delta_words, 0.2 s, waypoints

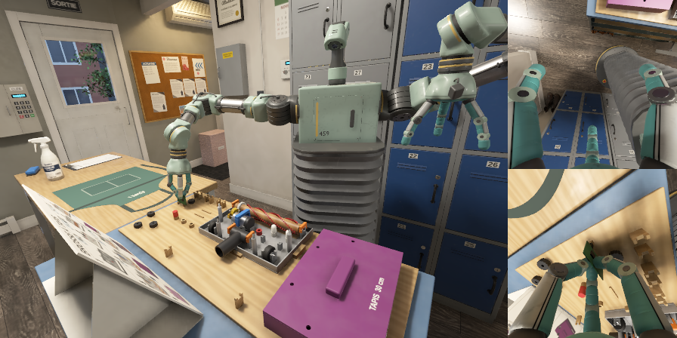R -320 389 837, -10 99 -12, 98 8 -17, 0, tips 0 -7 146, 8 5 146, -7 3 146. L 449 158 570, 0 100 0, -100 0 4, 142, tips 0 82 147, 71 -41 147, -71 -41 147. Base. Camera 445, -2 34 94, 100 7 0

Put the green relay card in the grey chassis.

R right 32 up 72 near 27 ccw 1 open 1t500510494i486491491m513494491 L right 0 tipaway 0 B500500500
